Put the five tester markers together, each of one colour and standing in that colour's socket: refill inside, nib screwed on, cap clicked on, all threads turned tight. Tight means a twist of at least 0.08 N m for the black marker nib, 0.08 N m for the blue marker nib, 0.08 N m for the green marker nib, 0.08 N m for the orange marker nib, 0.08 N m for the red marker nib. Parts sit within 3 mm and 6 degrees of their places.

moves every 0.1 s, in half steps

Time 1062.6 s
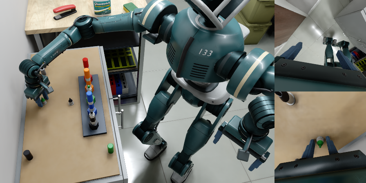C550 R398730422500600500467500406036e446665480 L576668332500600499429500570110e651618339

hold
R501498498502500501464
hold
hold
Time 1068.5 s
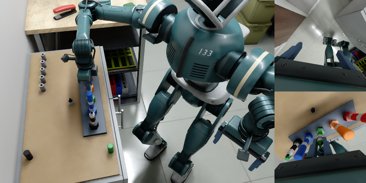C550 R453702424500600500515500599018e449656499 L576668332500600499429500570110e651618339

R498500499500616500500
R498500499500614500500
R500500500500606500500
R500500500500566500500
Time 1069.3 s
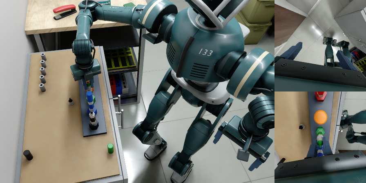C550 R453702424500600500590501544018e449657499 L576668332500600499429500570110e651618339

R500500500500404500506
R500500500500388500500
R500500500500386500500
R500500500500386500500
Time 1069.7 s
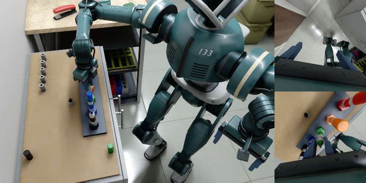C550 R453702424500600499532501595024e449656499 L576668332500600499429500570110e651618339

R500500500500388500500
R500500500499386502500
R500500500499386502500
R499500502502388501500e499492502
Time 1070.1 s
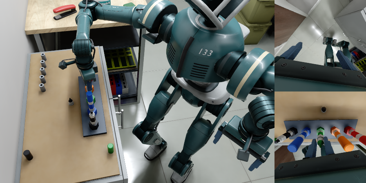C550 R453702424500600499449501586024e449656499 L576668332500600499429500570110e651618339

R500500500502388501500
R500500500500388500500
R502500501500386500500
R500500500500388500500
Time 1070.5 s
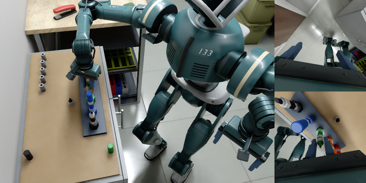C550 R453702424499600500402499518024e449656499 L576668332500600499429500570110e651618339

R500500500500388500500
R500500500500388500500
R500500500500386500500
R500500500500386500500e499494497
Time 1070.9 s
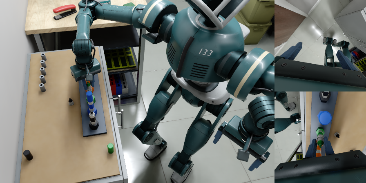C550 R453702424500600500422499437024e449656500 L576668332500600499429500570110e651618339

R500500500500388500500
R500498500500386500500
R500500500500386500500
R500500500500386500500
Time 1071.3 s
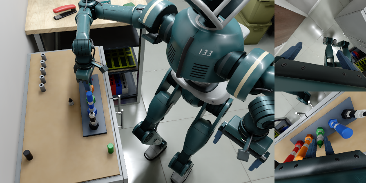C550 R453702424500600500497499400024e449655500 L576668332500600499429500570110e651618339

R500500500500388500500
R500500500502388501500
R500500500501386503500e499492497
R500500500500386500500
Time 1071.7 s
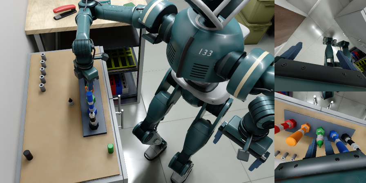C550 R453702424499600500573501432024e449655499 L576668332500600499429500570110e651618339

R500500500500396500500
R500502500500436500500
hold
hold
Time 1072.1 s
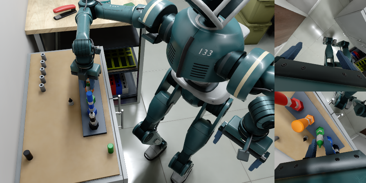C550 R453702424499600499597500476024e449655500 L576668332500600499429500570110e651618339

R500500500500500500500
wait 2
R500500500500518500490
R500502500500538500500
R500502500500572500500
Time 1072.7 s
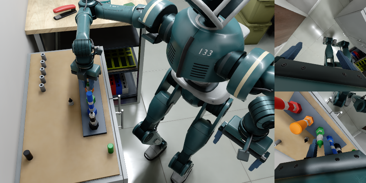C550 R453702424499600499593500463018e449655500 L576668332500600499429500570110e651618339

R500502500500602500500
R500502500500614500500
R500502500498620499494
R500500500498620499500e500494500
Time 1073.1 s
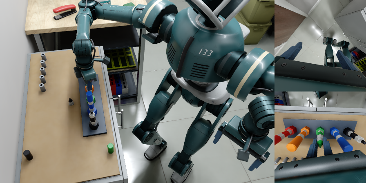C550 R453702424499600499536500407018e449656499 L576668332500600499429500570110e651618339

R500500500499618497500
R500500500499618497500
R502500501500618500500
R503500499500618500500
